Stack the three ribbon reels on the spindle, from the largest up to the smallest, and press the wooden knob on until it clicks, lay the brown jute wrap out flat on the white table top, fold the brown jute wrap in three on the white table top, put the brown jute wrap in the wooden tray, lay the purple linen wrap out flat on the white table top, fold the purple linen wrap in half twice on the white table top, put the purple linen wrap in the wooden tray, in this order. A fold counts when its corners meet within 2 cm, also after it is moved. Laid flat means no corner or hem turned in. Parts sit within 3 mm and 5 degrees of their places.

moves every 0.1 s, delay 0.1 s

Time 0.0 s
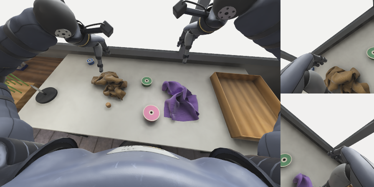C558 R547561343500600500506500600096t515488623i521606624m504606625r487607622l472604602e617541291 L460570339500600500494500400096t515512623i521394624m504394625r487393622l472396602e384549296 E503558

hold
Lt500501499i500498499
Lt500508497i500491496m500495498r500498499
Lt499515492i500484491m500490494r500492495l499495497
Lt501520487i500478485m500481487r500485490l499489492
Lt502517486m500481486r500483488l498482484
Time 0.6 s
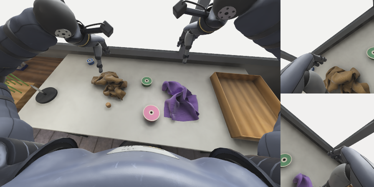C558 R547561343500600500506500600096t515488623i521606624m504606625r487607622l472604602e617541291 L460570339500600500494500400096t515519620i521389622m504389623r487391620l472395602e384548296 E503558

Lt500510490i500490489l499486487
Li500495494m500493494r500492494
Lr500494495l499496495
Li500500501m500501501r500498498l500499499
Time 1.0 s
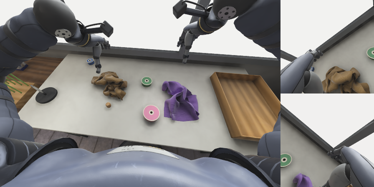C558 R547562343500600500506500600096t515488623i521606624m504606625r487607622l472604602e617541291 L460570339500600500494500400096t516536607i521371608m504371609r487374608l470378587e384549296 E503558

L504503496500502499500t500493507i500509508m500511509r500511508l502509509
L511508491499506498500t500488510i500512510m500512510l502511511
L519514485498511497500i500514510m500513509r500511509l502511510
L526519481497515496500t500491506i500507505m500506504r500504503l500505504
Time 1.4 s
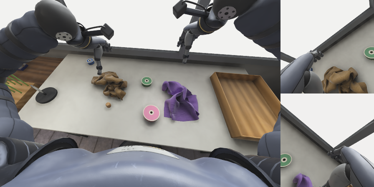C558 R547562343500600500506500600096t515488623i521606624m504606625r487607622l472604602e617541291 L462571337501600499490499401096t515530612i521377614m504378616r487379613l471384593e384550296 E503558

L530522478497516496500t500495503i500506504m500505503r500504503l500503503
L530522478497516496500t500496502i500504503m500504503r500504503
L529522478496517495500t500496502i500504502
L530522477496517495500i500505502m500503501
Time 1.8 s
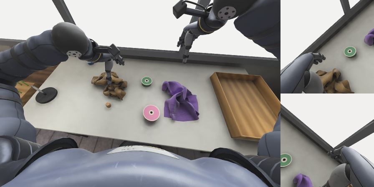C558 R547562343500600500506500600096t515488623i521606624m504606625r487607622l472604602e617541291 L474580328506600494467496406096t515521618i521386620m504386621r487385617l472390598e386555298 E503558

L530522477497516495500t500488503i500511503m500506501
L530522478497516495500t500500501i500499500m500501500
L529522478497516495500t500502500m500499500
L529522478497517495500e513516506
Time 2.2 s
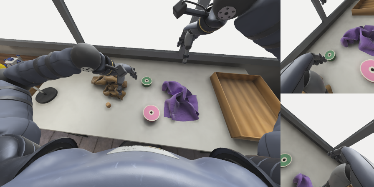C558 R547562343500600500506500600096t515488623i521606624m504606625r487607622l472604602e617541291 L488590318511598486444495417096t515513621i521395623m504391623r487387619l472392599e390563301 E503558

L530523478497517495500
L530522478497516495500
L530522478496516496500
L530522479497516496500
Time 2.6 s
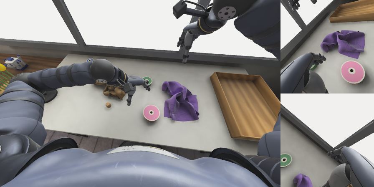C558 R547562343500600500506500600096t515488623i521606624m504606625r487607622l472604602e617541291 L501600307513597479424496435096t515518620i521389621m504389622r487387619l472392599e397571304 E503558

L529521479497515495500
L526520480497514495500
L520515484498512496500
L513510490499508498500
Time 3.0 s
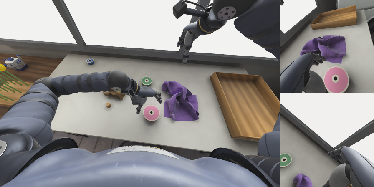C558 R547562343500600500506500600096t515488623i521606624m504606625r487607622l472604602e617541291 L514610298513595471411499455096t515518620i521389621m504389622r487387619l472392599e406580306 E503558

L507505495499503499500
L503502498
L500500500500500500500
hold
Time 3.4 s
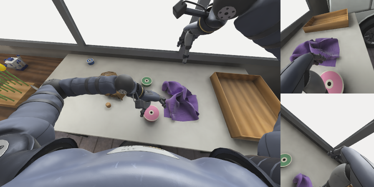C558 R547562343500600500506500600096t515488623i521606624m504606625r487607622l472604602e617541291 L518613295513594468408500461096t515518620i521389621m504389622r487387619l472392599e410583307 E503558

hold
L500508501
L500521502
L500527502
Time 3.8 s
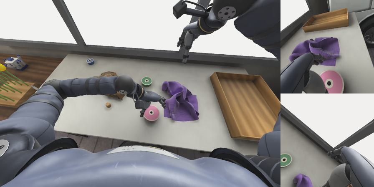C558 R547562343500600500506500600096t515488623i521606624m504606625r487607622l472604602e617541291 L518615295513594468408500462096t515518620i521389621m504389622r487387619l472392599e410583307 E503558

L499526501
L499523500
L500518499
L500514500e499503497
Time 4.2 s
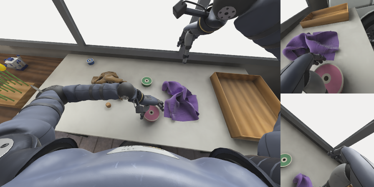C558 R547562343500600500506500600096t515488623i521606624m504606625r487607622l472604602e617541291 L518626296513594468408500462096t515518620i521389621m504389622r487387619l472392599e409588303 E503558

L500512500e499502498
L500509500
Lr498501500
hold
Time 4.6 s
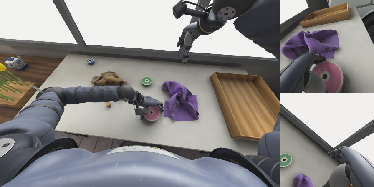C558 R547562343500600500506500600096t515488623i521606624m504606625r487607622l472604602e617541291 L518629296515594470408502461096t515518620i521389621m505388622r489386618l472392600e408590302 E503558

Lr497502501
Lt500498500i500502500m499499500l499500500
L499501499t500493503i500507503m499503503r498505503l500507504
L500494499t500494503i500506503
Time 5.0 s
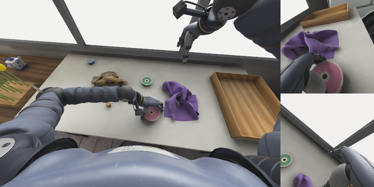C558 R547562343500600500506500600096t515488623i521606624m504606625r487607622l472604602e617541291 L518629296515594470408503461096t515517620i521390622m504388622r489386618l472392600e408590302 E503558

L500492500m500505503r499507503l500505503
Lt500495502i500504502m500506502r500506502l500505503
L500498499i500504501m500506501r500505501l500505502
Lt500496501m500505500r500505500l500504502
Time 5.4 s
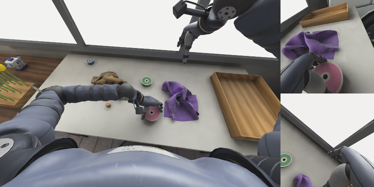C558 R547562343500600500506500600096t515488623i521606624m504606625r487607622l472604602e617541291 L518627296513594469408500461096t515511623i521396625m504394625r488394621l472402606e408589303 E503558

Lt500502499i500506500m500505500r500505500
Li500506500m500505500r500505500l500507502
Lt500503499i500501500m500505500r500506500l500503501
Li500497500m500505500r500506500l500503501
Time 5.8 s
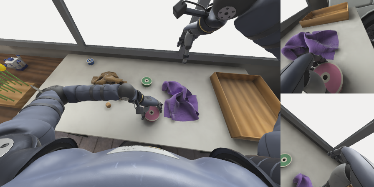C558 R547562343500600500506500600096t515488623i521606624m504606625r487607622l472604602e617541291 L518627295513594468408500461095t515512623i521403625m504400625r488400621l473409608e409589303 E503558

Lm500505500r500505500l500507501
Lt500492502i500503500m500501500r500504500l500501500
Lt500478504i500510501m500502500l500495499
Lt501466504i500516502m500506500
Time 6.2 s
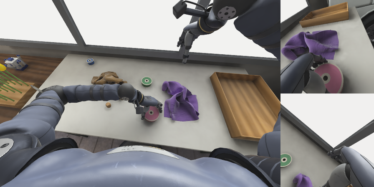C558 R547562343500600500506500600096t515488623i521606624m504606625r487607622l472604602e617541291 L518627295513594468408500461094t515511623i521402625m504402625r488406621l473413609e409589303 E503558

L500492500t500463502i500517502m500511500r500506501
L500481500t500466502m500513500r500508501
L500471500t499467501i500520501m500514500r501508501
L500465500
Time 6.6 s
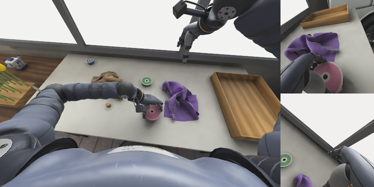C558 R547562343500600500506500600096t515488623i521606624m504606625r487607622l472604602e617541291 L518621296513594468408500461088t516506624i521403626m504401625r487405622l472406607e409587304 E503558

L500467500
L500474500
L500485500
L500494500
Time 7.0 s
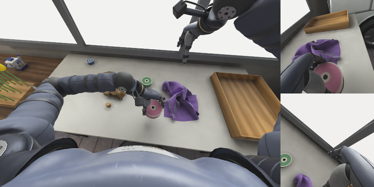C558 R547562343500600500506500600096t515488623i521606624m504606625r487607622l472604602e617541291 L518609296513594469408500461088t516506624i521404625m504402625r487405622l472406607e410581308 E503558

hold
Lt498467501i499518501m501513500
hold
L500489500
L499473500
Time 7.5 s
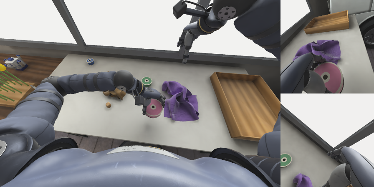C558 R547562343500600500506500600096t515488623i521606624m504606625r487607622l472604602e617541291 L518608296513594468408500461088t516506624i521404625m504402625r487405622l472406607e410580309 E503558

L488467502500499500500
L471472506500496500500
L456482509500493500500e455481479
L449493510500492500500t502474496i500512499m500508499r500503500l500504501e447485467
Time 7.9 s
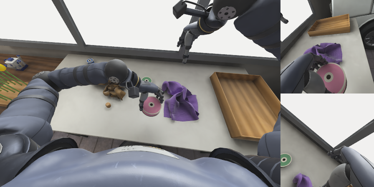C558 R547562343500600500506500600096t515488623i521606624m504606625r487607622l472604602e617541291 L511596297514594469409500459067t514492626i520413626m504408625r488410622l472406607e405573309 E503558

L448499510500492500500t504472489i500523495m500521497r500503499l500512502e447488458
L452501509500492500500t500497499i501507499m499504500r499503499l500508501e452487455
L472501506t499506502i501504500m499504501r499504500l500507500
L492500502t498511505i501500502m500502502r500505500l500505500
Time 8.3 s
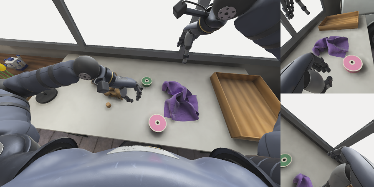C558 R547562343500600500506500600096t515488623i521606624m504606625r487607622l472604602e617541291 L490594302518594471415501448013t517459620i520436624m504426624r488415621l473416609e383567292 E503558

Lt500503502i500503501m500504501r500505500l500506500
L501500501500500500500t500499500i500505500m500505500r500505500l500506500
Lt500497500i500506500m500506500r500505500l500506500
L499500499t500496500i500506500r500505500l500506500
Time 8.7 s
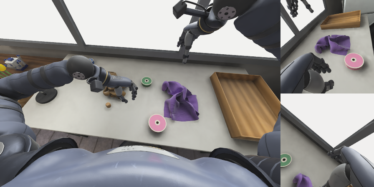C558 R547562343500600500506500600096t515488623i521606624m504606625r487607622l472604602e617541291 L488594302518594471415500447023t515469624i521435626m504427626r487420621l472422609e380566289 E503558

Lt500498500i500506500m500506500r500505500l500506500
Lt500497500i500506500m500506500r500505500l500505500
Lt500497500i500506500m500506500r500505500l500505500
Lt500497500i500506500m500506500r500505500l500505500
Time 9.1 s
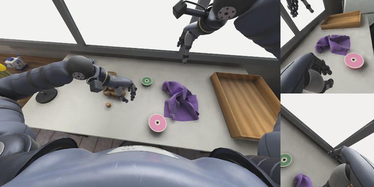C558 R547562343500600500506500600096t515488623i521606624m504606625r487607622l472604602e617541291 L488594302519594472415501447012t515466624i521442626m504434626r487426622l472429609e380566289 E503558

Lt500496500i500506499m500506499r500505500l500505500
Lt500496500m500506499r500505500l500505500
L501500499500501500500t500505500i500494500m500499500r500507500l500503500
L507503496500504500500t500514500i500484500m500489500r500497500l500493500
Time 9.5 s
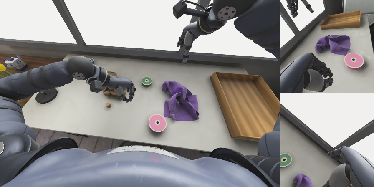C558 R547562343500600500506500600096t515488623i521606624m504606625r487607622l472604602e617541291 L488594302519594472415501447001t515462625i521449625m504442625r487433622l472435609e380566289 E503558

L513506493500508500500t500522500i500476500m500485500r500488500l500487501
L519509490500513500500t500526500i500473500m500475500r500483501l500477500
L523510487500515500500t500527500i500470500m500472500r500479501l499476498
L524511486500516500500t500525500i500471500m500476501r500477500l499477494
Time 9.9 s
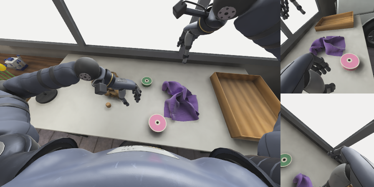C558 R547562343500600500506500600096t515488623i521606624m504606625r487607622l472604602e617541291 L493597299515594469409501458040t515482625i521426626m504427625r487424622l472423610e386569294 E503558

L524511486500516500500t500526496i500472495m500473497r500477498l500479490
L524511486500516500500t500519495i500483495m500480497r500479497l501485492
L524511486500516500500i500492496r500485496l501490494
L525511486500517500500i500493496
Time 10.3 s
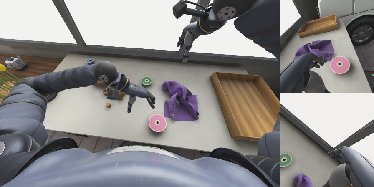C558 R547562343500600500506500600096t515488623i521606624m504606625r487607622l472604602e617541291 L503602293507594467402500481096t515513622i521394624m504393624r487396621l472395601e398575303 E503558

L525511485500517500500i500494497m500499499
L524511485500516500500
L524511486500516500500
L523510486500515500500
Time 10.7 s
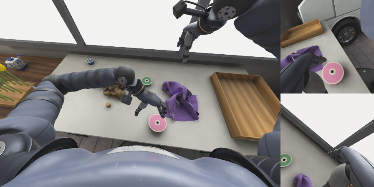C558 R547562343500600500506500600096t515488623i521606624m504606625r487607622l472604602e617541291 L514607286498594466400500507096t515517620i521391623m504388622r487388618l472391599e413579310 E503558

L521509487500514500500
L516507490500510500500
L510505494500506500500
L504502497500503499500
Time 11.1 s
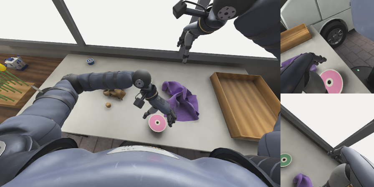C558 R547562343500600500506500600096t515488623i521606624m504606625r487607622l472604602e617541291 L522611281490594467404499527096t515518620i521391623m504388622r487388618l472391599e427582314 E503558

hold
hold
hold
L501512501
